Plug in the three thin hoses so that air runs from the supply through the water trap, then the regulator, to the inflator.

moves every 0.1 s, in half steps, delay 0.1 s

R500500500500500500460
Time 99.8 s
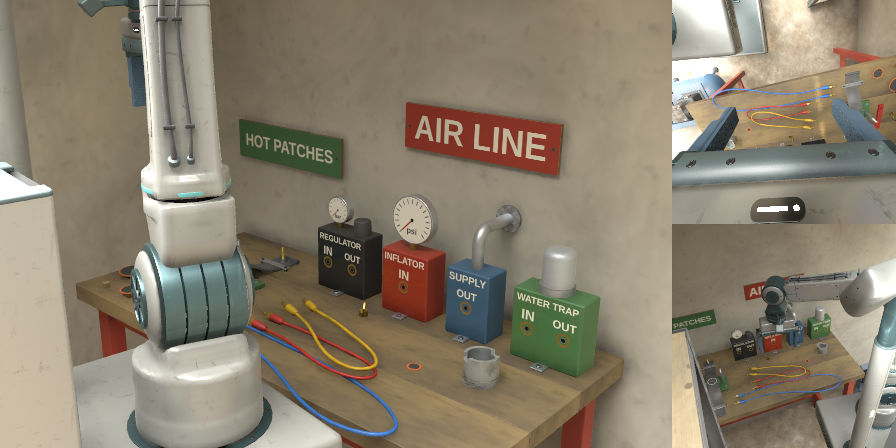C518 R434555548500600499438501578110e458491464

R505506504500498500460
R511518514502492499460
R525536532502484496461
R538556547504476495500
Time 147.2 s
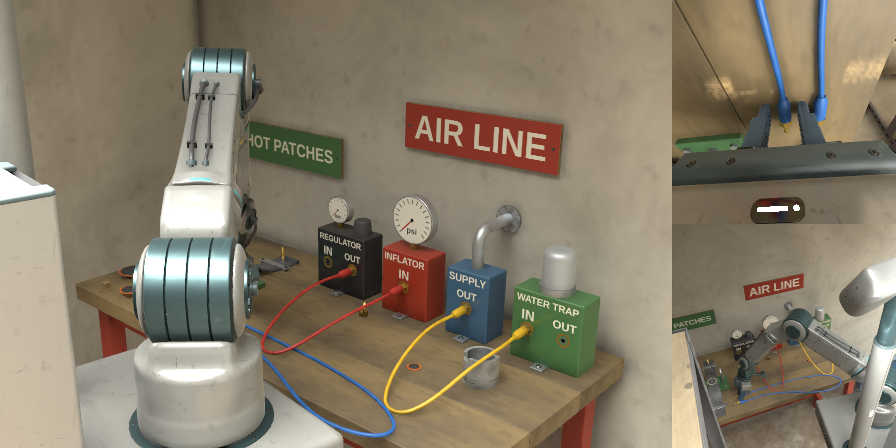C518 R441666610480596521428500431030e458542540

hold
hold
hold
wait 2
R503494501499508498500
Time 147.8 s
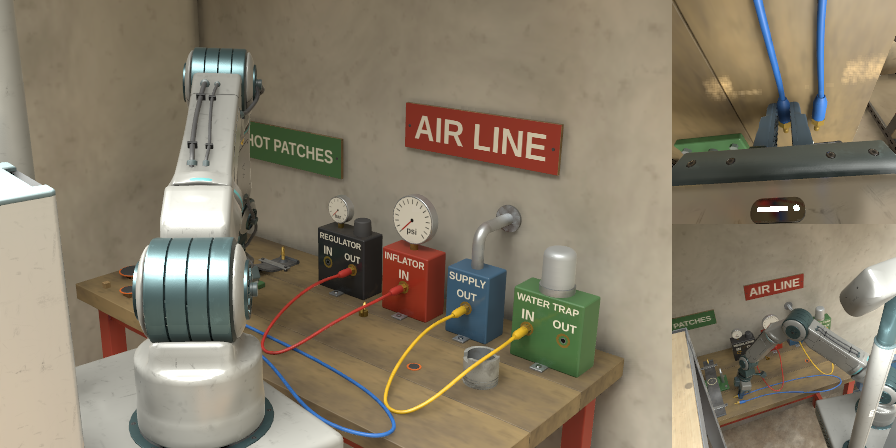C518 R441666610480596521428500431013e458543541

R507480503499518498500
R511458507500530500500
R520444509500542500500
R530444514500550500500
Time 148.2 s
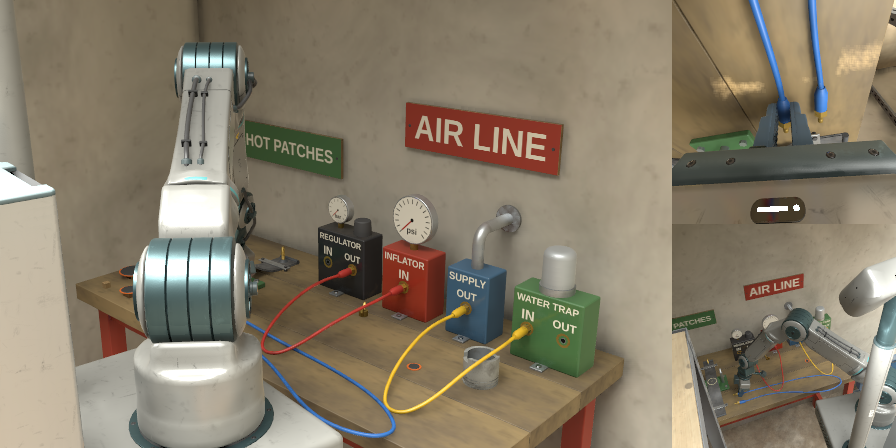C518 R442661611483596523420500441013e455539539

R536452520500552500500
R546464525500554500500
R554474530497554499500
R561486533497554499500
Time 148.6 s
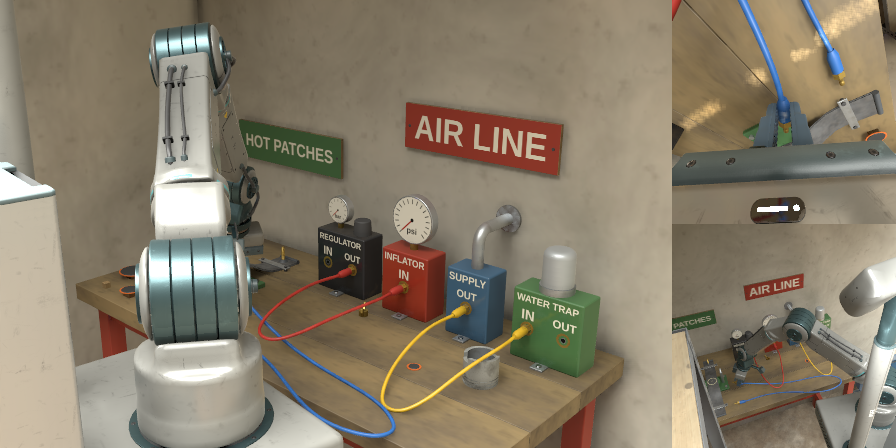C518 R450651615493596528403500475013e448534535

R567494536500554500500e475532516
R571498538500554500500
R571498538500554500500
R571502538500554500500
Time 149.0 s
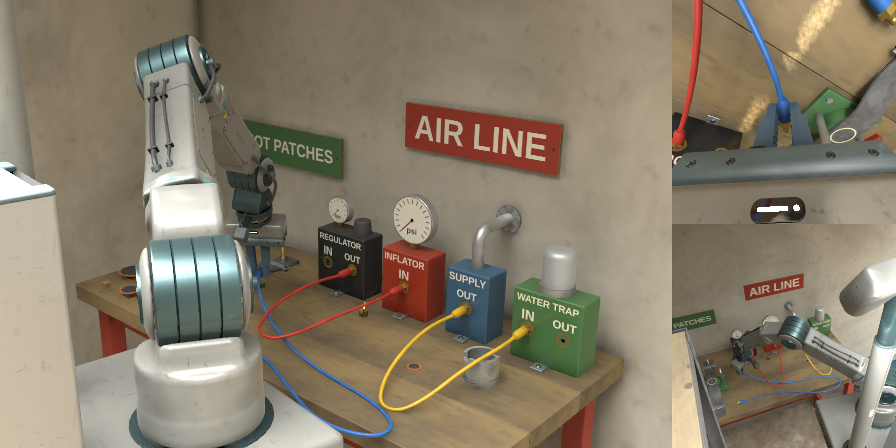C518 R463649622503596527401500511013e443541538

R570504537500554500500
R566510534500552500500
R558514532500548500500
R543514523500536500500
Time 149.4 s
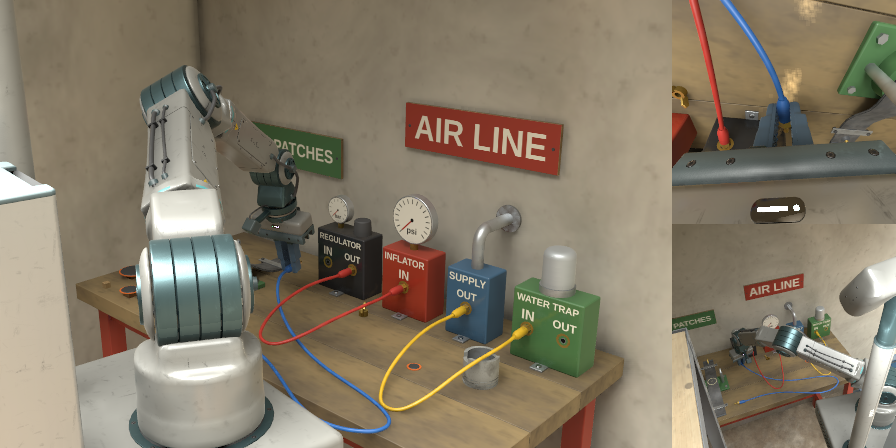C518 R479650631514596523415500553013e444553544

R527512514500522500500
R511506507500510500500
R504502502500504500500
hold
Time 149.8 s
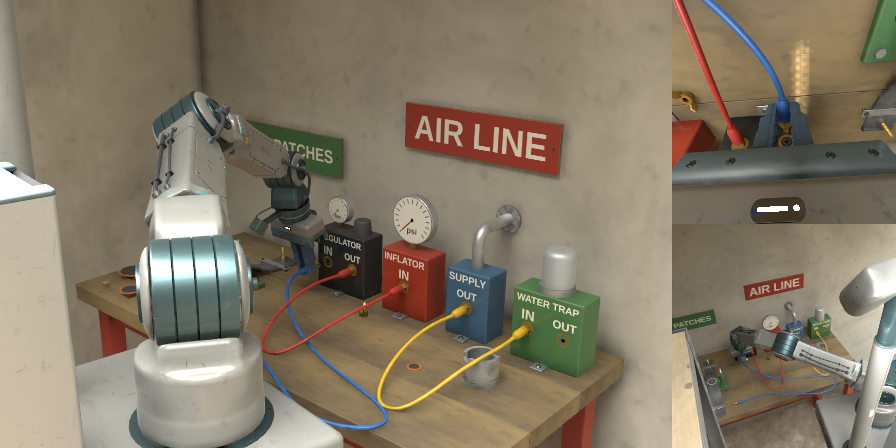C518 R486653635518596519427500568013e447562547

hold
hold
R510500508
R519500519500502500500
R522500520
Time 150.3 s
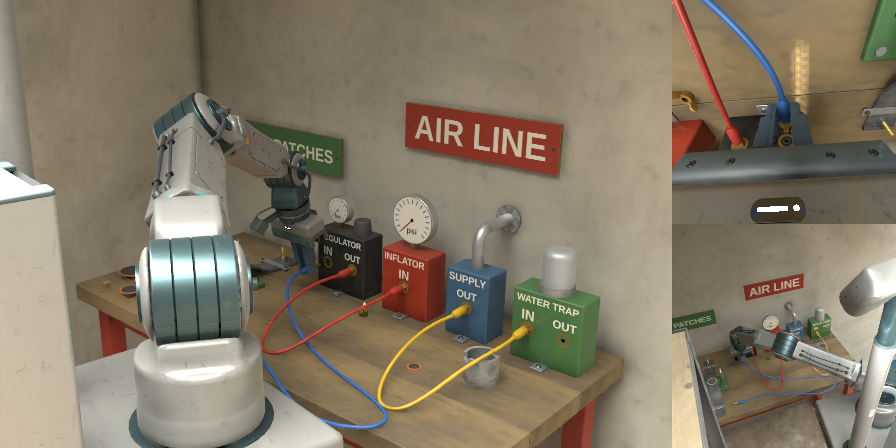C518 R486653636519596519427500568013e448563547

R517500515
R516498514
R515498517
R519498519502500499500
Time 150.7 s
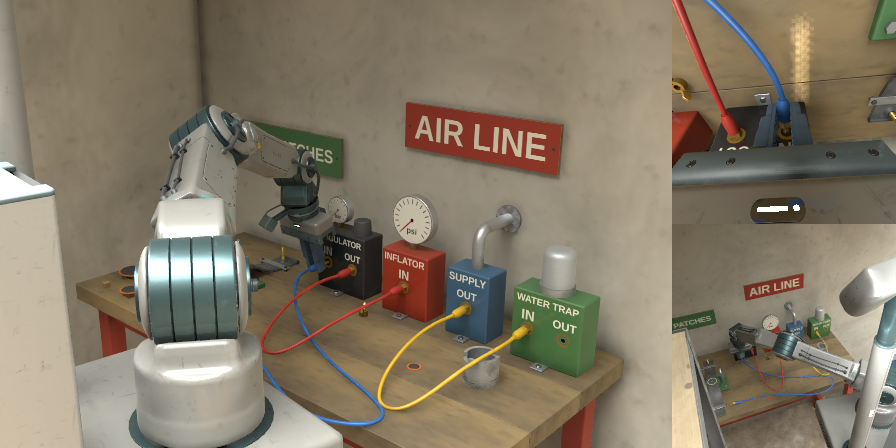C518 R490653639519596519428500569013e453568549

R524498523505500497500
R528496525507500496500
R531496530
R527496525507500496500
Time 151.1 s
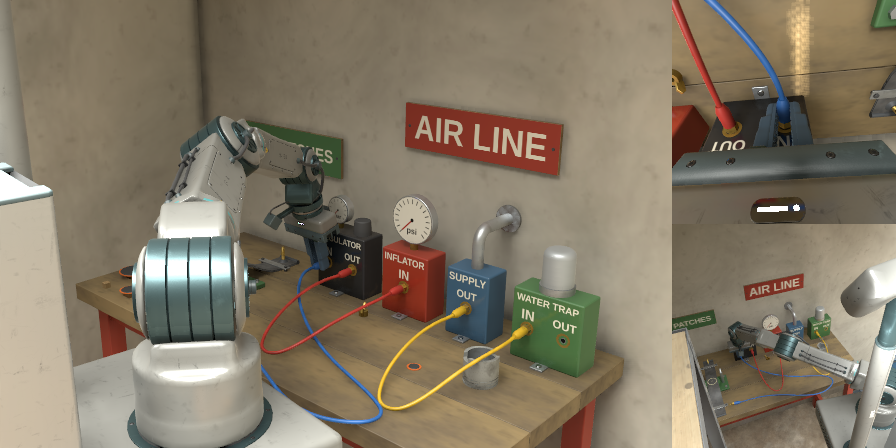C518 R492653642519596519428501569013e457572550

hold
R526496526
R527496525
R526496524
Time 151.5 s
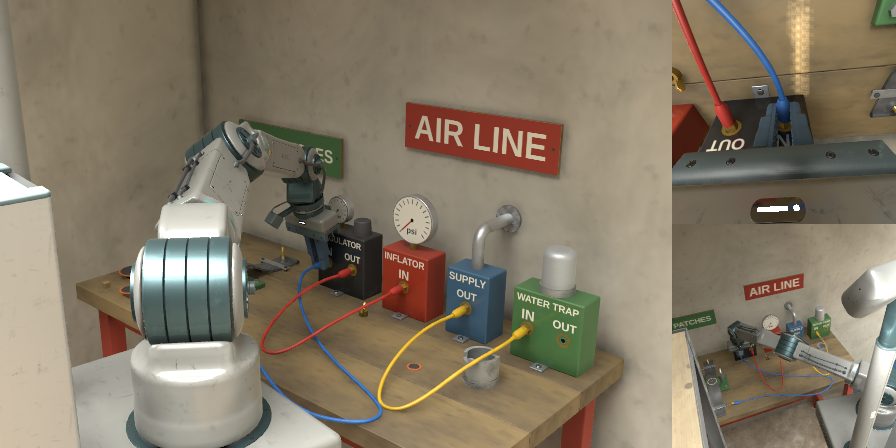C518 R492653642518597518428501569013e458574550

R517498513507500496500
R507498503503500498500
R503500498
R501500494502502499500
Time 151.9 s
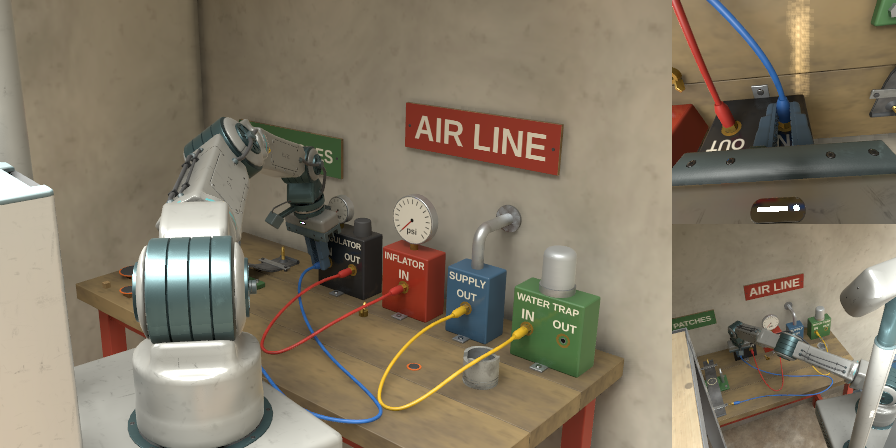C518 R492653642518597518428500569013e457571550

R501500494
R501500494
R501500494499502498500
hold
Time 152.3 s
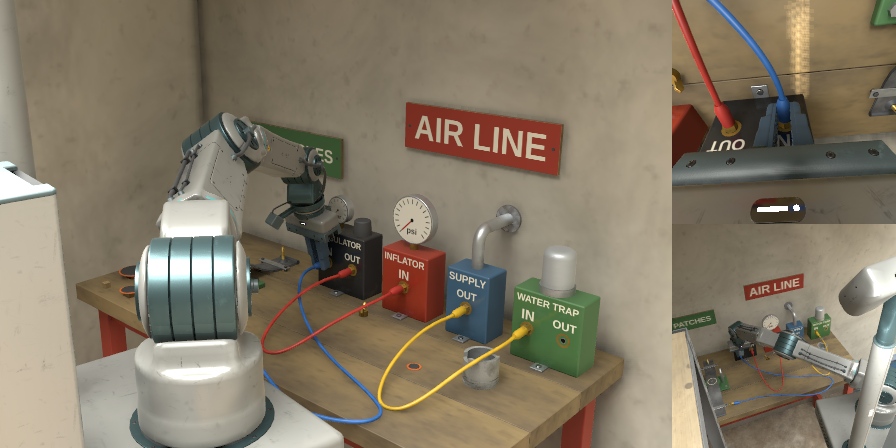C518 R492653642518596519428499569013e456570550

R501498497500500500500 B500500500
hold
hold
R502498499
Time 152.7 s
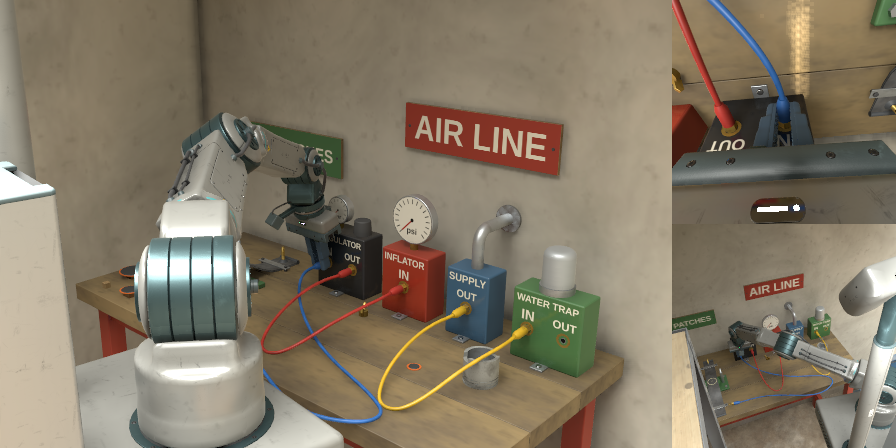C518 R492653642518596520427499569013e456570550

R500498500500500500500
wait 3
R500498500500500500517
hold
hold
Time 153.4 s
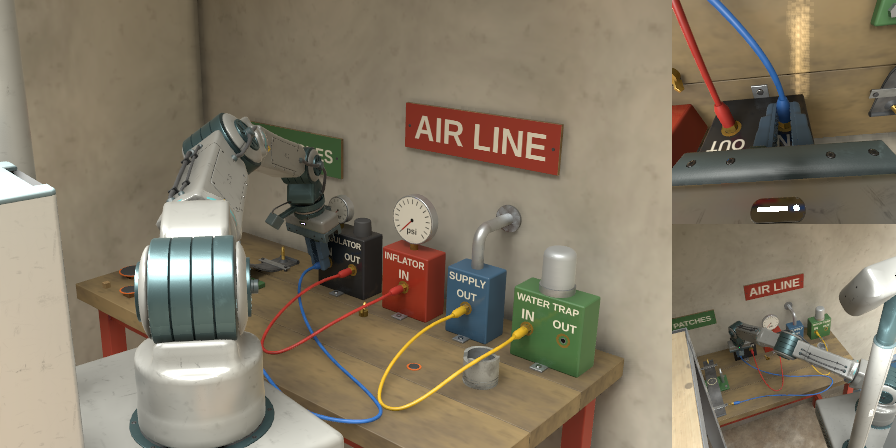C518 R492653642518597519427499569015e457570550

hold
hold
R497490495
R492474491499500498500
R473458479499488498500
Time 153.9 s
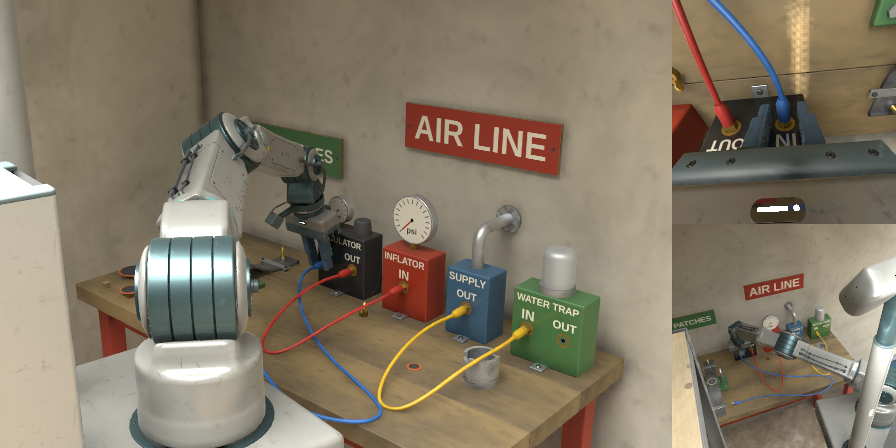C518 R492652642518596519427499569030e456569550

R447450467500472500500
R425458460502458499500
R414478457502448499500
R412492458500446500500
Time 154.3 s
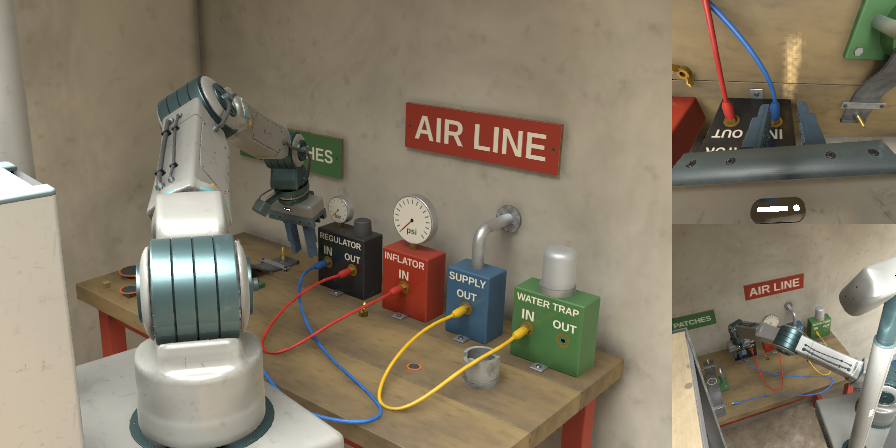C518 R482642635515596523416500554030e448553544

R415494459499446498500
R416494456500444500500
R413494455500444500500e490448466
R414496457502446499500e494458471
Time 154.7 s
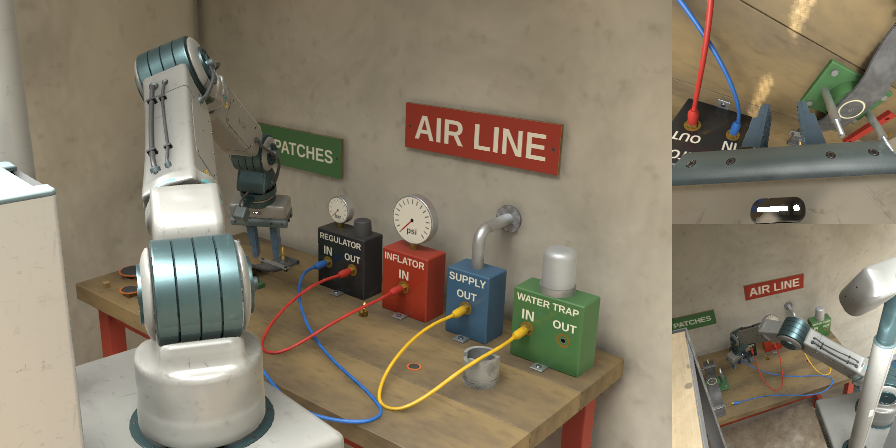C518 R463641626504596527401500515030e444539537

R414502457500446500500e500466477
R420510458500444500500
R426520461501444502500
R432532463501446502500
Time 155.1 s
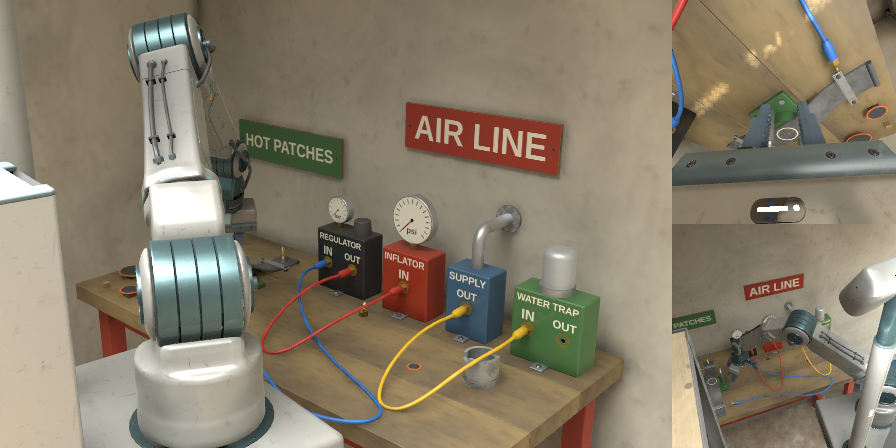C518 R447641618495596528402501479030e443531531

R438542468500448500500
R451542474500458500500
R468534482501472502500
R484520489501484502500
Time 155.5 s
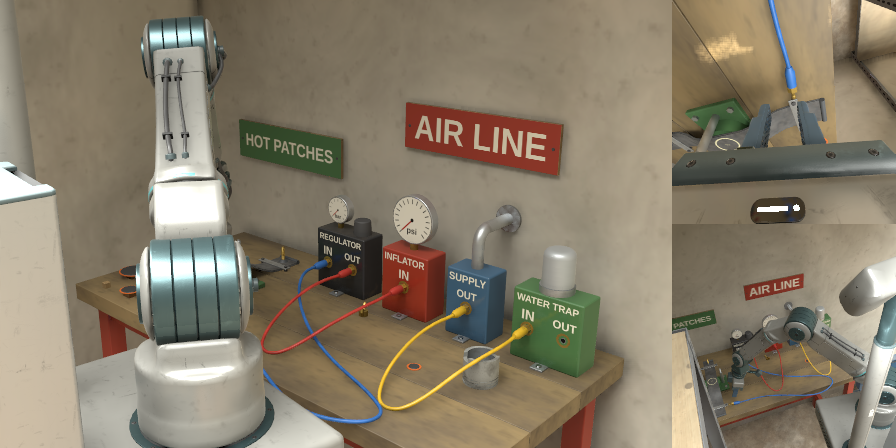C518 R431650610483596523420501441030e447532533

R496508498500494500500
R500500500
hold
hold
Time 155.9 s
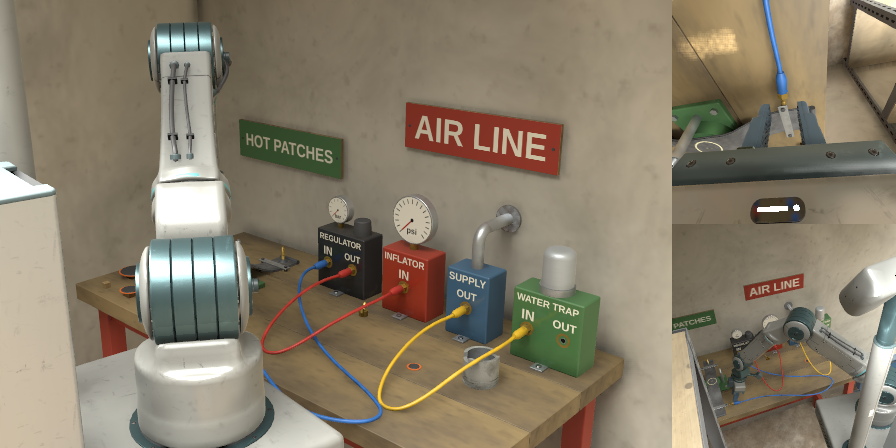C518 R429652609481596522424500435030e448533534

R500506500
R501518502
R501530502
R503540501498500501500
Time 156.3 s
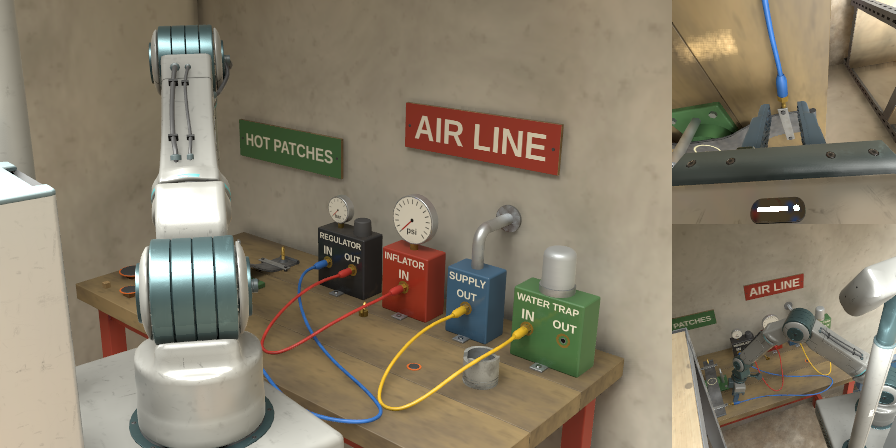C518 R430655609481596522424500435030e448534535

R503542501
R503536501500502500500
R500528500
R499522498
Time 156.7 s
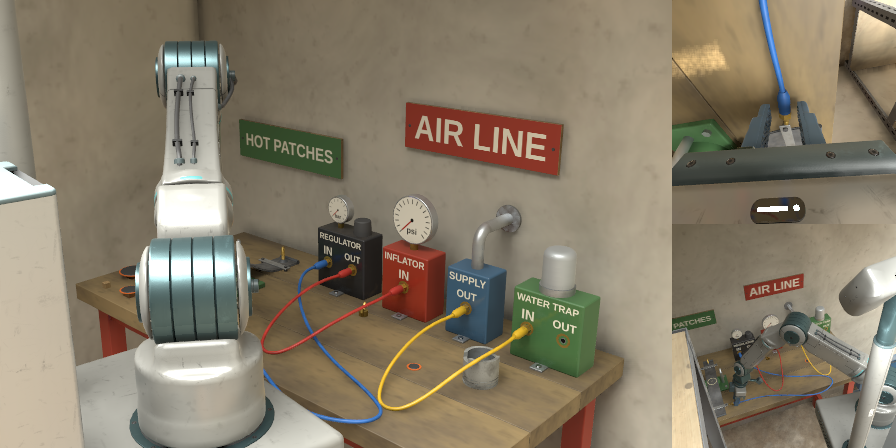C518 R430663609481596522423500436030e449540538

R500516500
hold
hold
R500502500499500498470
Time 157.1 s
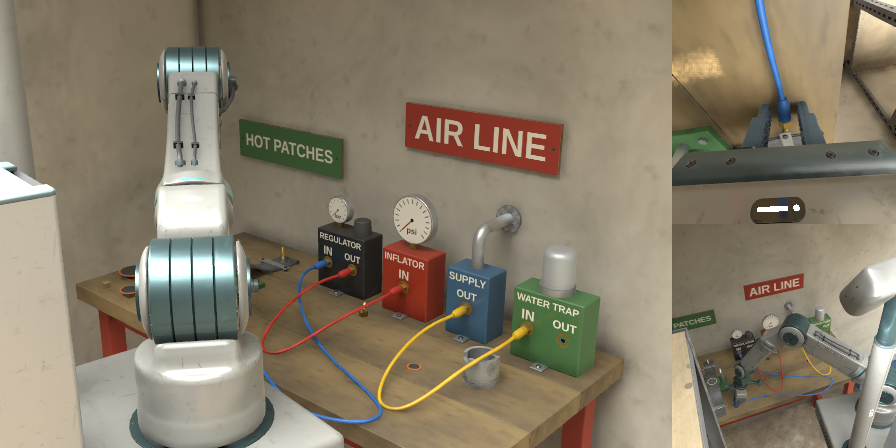C518 R430666609481596522423500436030e449542540

hold
R500502500500500500500
R502502499
hold
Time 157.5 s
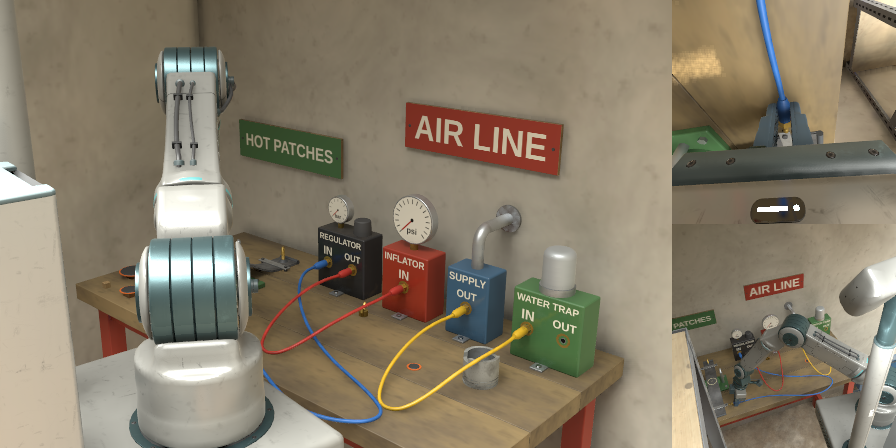C518 R430666609482596522423500436013e449542540

hold
R512492493500504500500
R524478482499512498500
R543456466497524499500
R562442452497534499500e500432455
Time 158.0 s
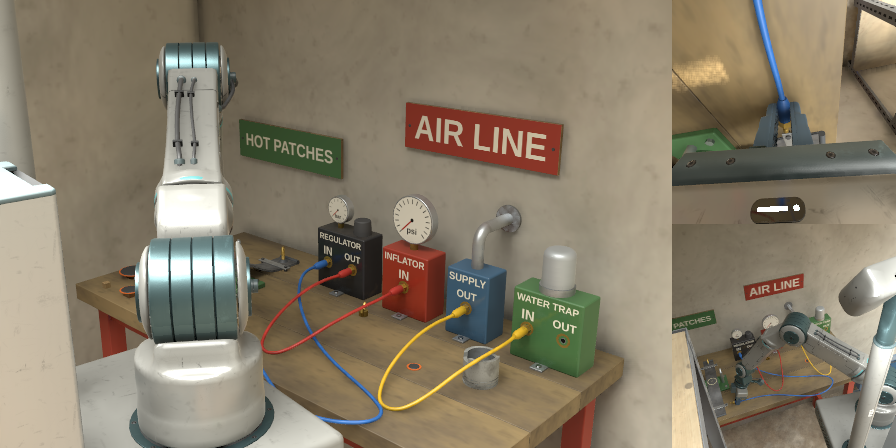C518 R432664608483596522421500439013e449539538

R580440443499540498500
R587448439497544499500
R593460437497546499500
R597470437497546499500
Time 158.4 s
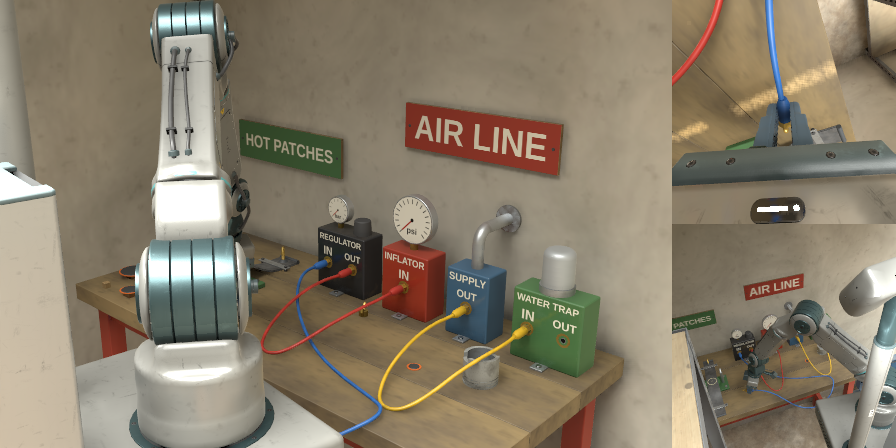C518 R448652596490596525407500464013e452525528

R599476436499548498500
R599478436500548500500
R599480436500546500500
R601480435498546501500
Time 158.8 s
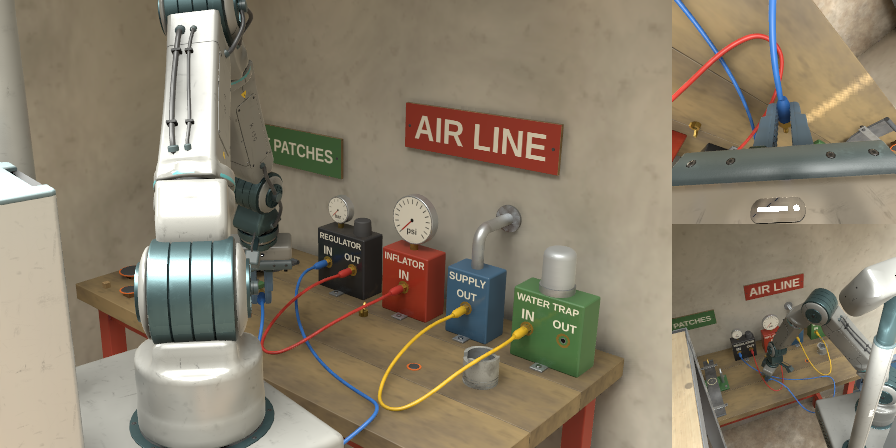C518 R469646582500596527400500499013e457515519

R599480436497546499500
R600482437499544498500
R603486438500540500500
R604490437500534500500e540488482
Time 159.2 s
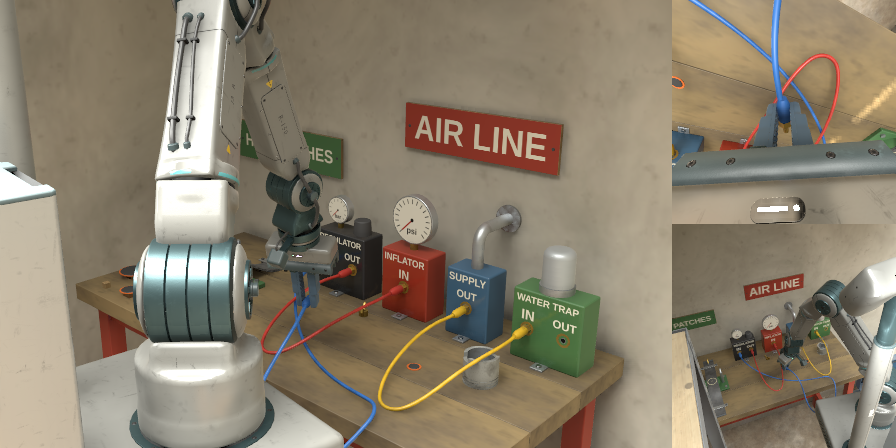C518 R490641568509596525405500532013e463510513

R604494440500526500500e546492483
R603498442499520498500e558496483
R608504442499514498500e568500481
R608504442500512500500e573504478
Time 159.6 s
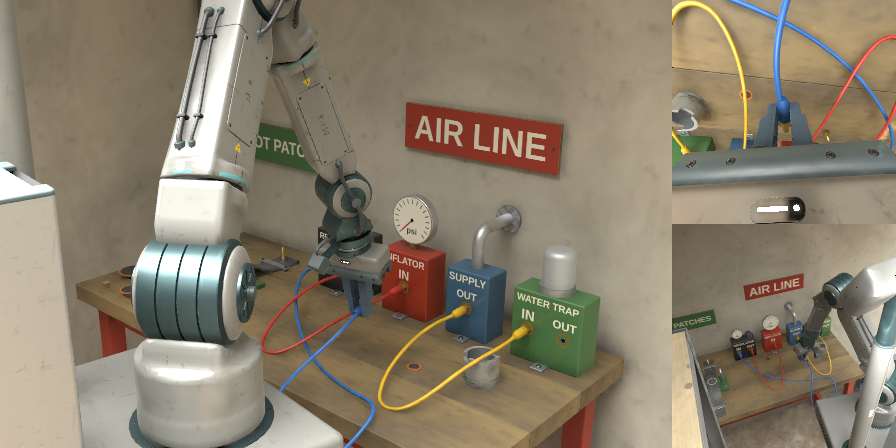C518 R510640557513596523414500550013e474508508

R605504441500512500500
R605504441500512500500
R606506443499510498500
R604506444499510498500
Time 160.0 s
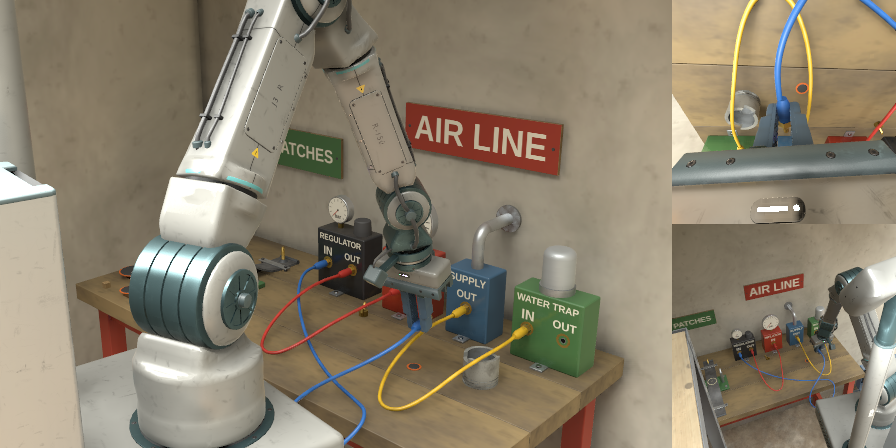C518 R536641543516596522420500560013e490509503

R606506447500512500500
R609510455500512500500
R610520480500510500500
R607528509500506500500
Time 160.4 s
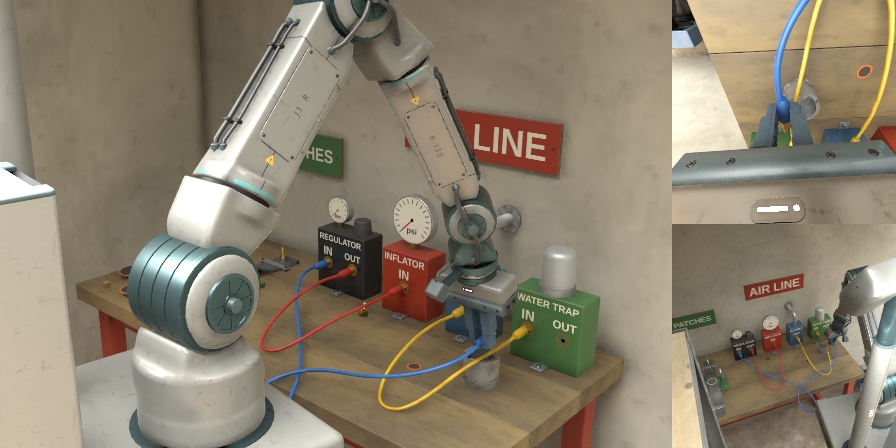C518 R559643532517596520425500566013e504513499

R594534538499504498500e546566547
R579536554e534570554
R552530552e524556542
R531518535e515536524
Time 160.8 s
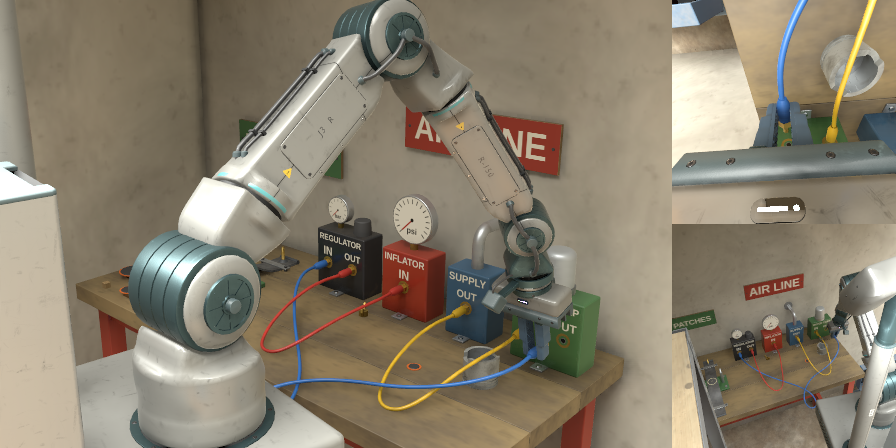C518 R578649536518597519427500569013e514527508

R512506516e506516510
R503502505e502506503
Re500500500
hold
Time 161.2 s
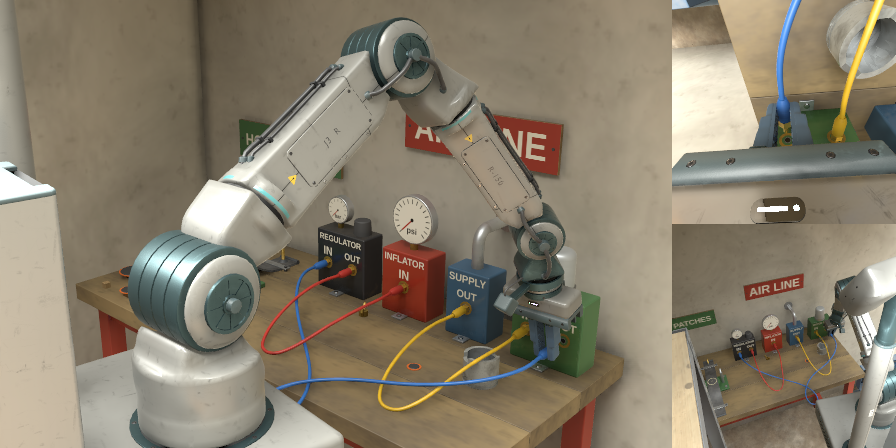C518 R584653542519596519427501569013e516532511

hold
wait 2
R499498498501500502500
hold
hold
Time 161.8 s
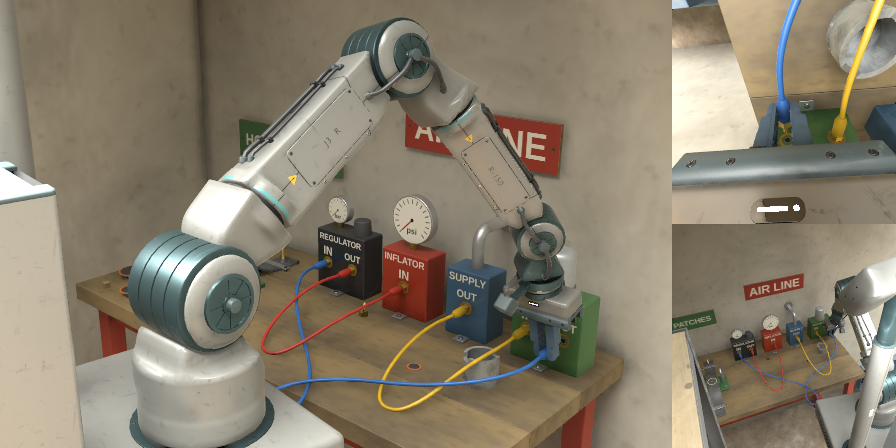C518 R584653542518596519427500569013e516531511

hold
R506502513
R514504522
R517504523
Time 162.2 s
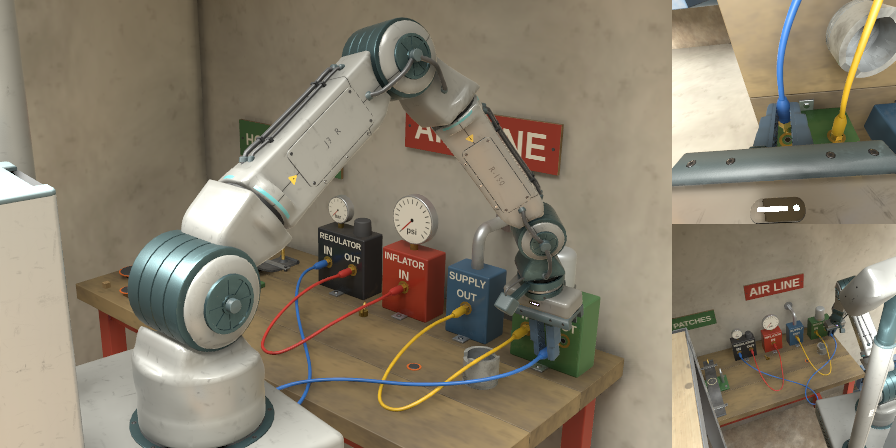C518 R584653543518596520427500569013e516532511

R515500517
R516498514501500497500
R517498515
R519498523503498498500
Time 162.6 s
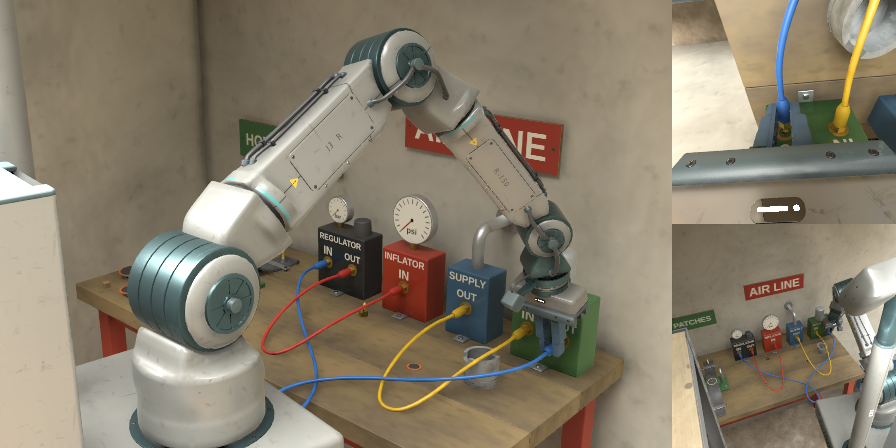C518 R587653547518596519428500569013e517535513

R524498527
R526498531504500495500
R531496535506500491500
R531496535
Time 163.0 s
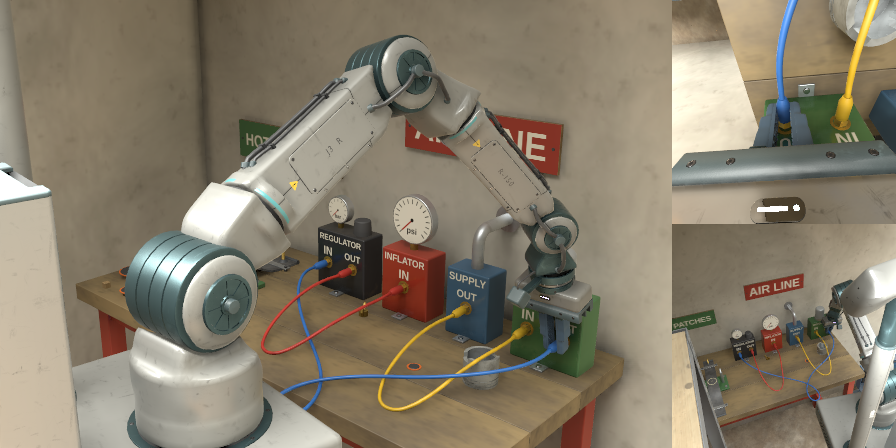C518 R589653548517597519427500569013e518538515

R525496529507500493500
hold
hold
R513498518506500494500
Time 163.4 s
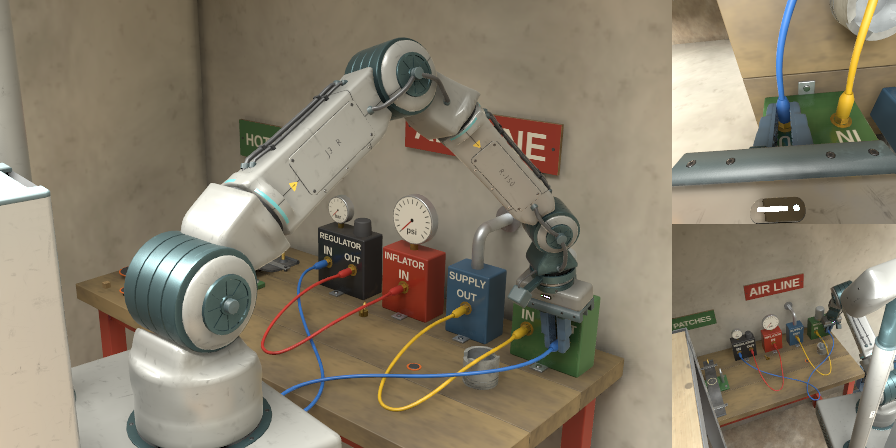C518 R590653549517597519427500569013e518539515

R504500507502500496500
R499500503
R496500500
R496500500502498499500
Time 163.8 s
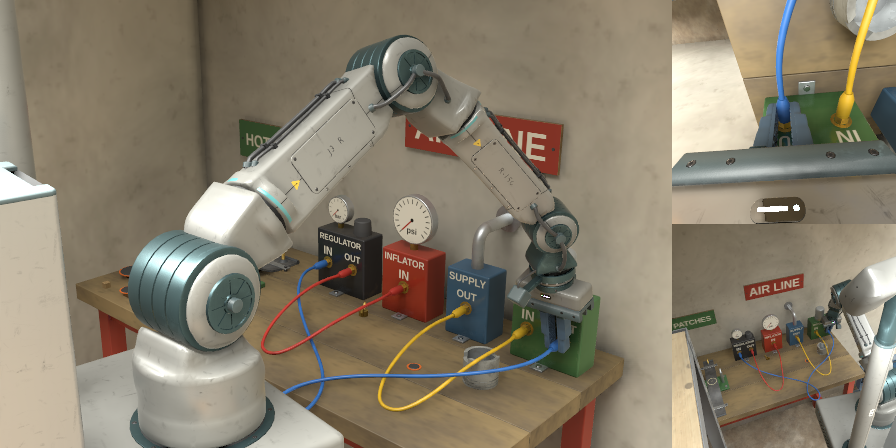C518 R590653549518597519428500569013e517537515

R497500499
hold
hold
R496500498500500500517
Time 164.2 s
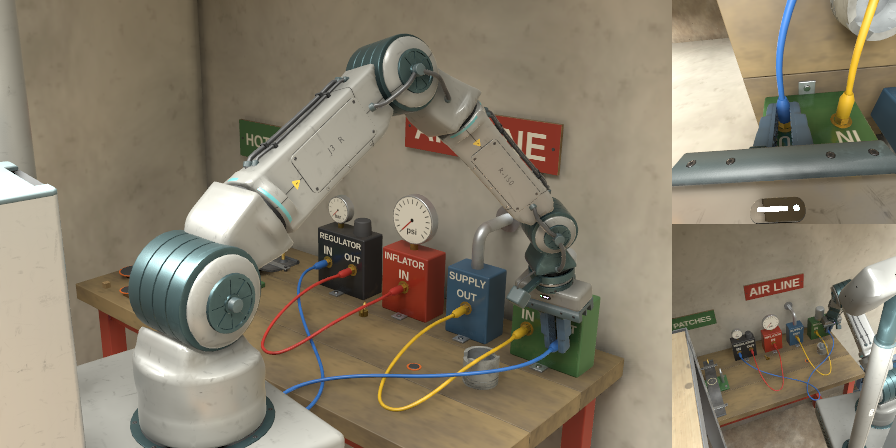C518 R590653549518596519427500569013e517537515

hold
hold
hold
R499492498
